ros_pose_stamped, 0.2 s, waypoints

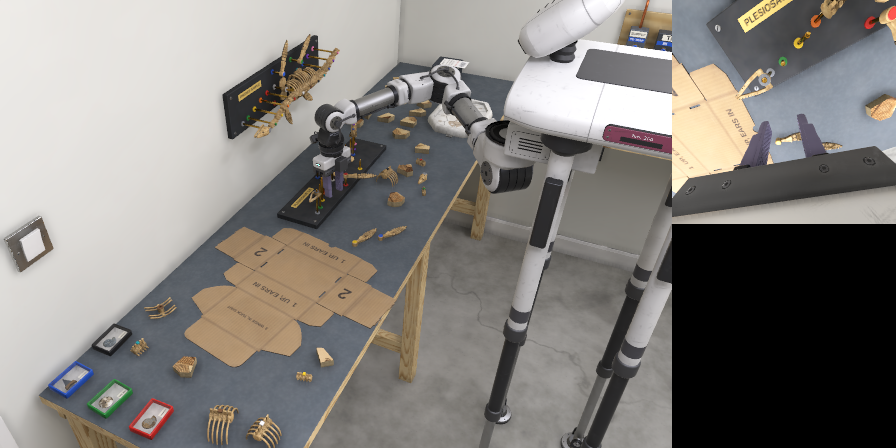R 704 49 124, -5 1 -100, -25 -97 0, 37. Base. Camera 39 1315 1062, 37 -71 -60, -89 -46 -1
pose: {position: {x: 0.7039, y: 0.0490, z: 0.1239}, orientation: {x: -0.992, y: 0.124, z: 0.026, w: 0.004}}
gripper: {position: 0.0369}
base: {forward: 0.0000, left: 0.0000, turn_left: 0.000}

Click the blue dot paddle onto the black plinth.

pose: {position: {x: 0.6592, y: 0.0486, z: 0.1039}, orientation: {x: -0.971, y: -0.234, z: 0.042, w: -0.010}}
gripper: {position: 0.0299}
base: {forward: -0.0001, left: 0.0003, turn_left: 0.000}
